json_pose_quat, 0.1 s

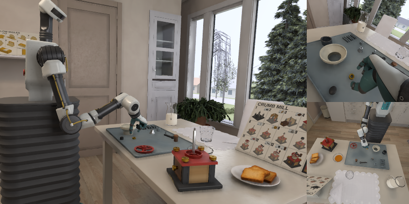R 467 -174 809, -11 32 -94, 95 33 0, 28, tips 15 17 124, 15 76 126, 7 43 74, -10 41 66, -21 39 60. Base. Camera -37 -1325 1143, 47 87 -12, 88 -47 3
{"arm": {"position": [0.467, -0.174, 0.809], "rotation": [0.137, -0.572, -0.803, -0.099], "gripper": 0.028, "thumb": [0.015, 0.017, 0.124], "index": [0.015, 0.076, 0.126], "middle": [0.007, 0.043, 0.074], "ring": [-0.010, 0.041, 0.066], "little": [-0.021, 0.039, 0.060]}, "base": [0.000, 0.000, 0.000]}

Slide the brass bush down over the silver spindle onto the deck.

{"arm": {"position": [0.468, -0.162, 0.806], "rotation": [0.142, -0.561, -0.809, -0.101], "thumb": [0.015, 0.016, 0.124], "middle": [0.006, 0.043, 0.074]}}
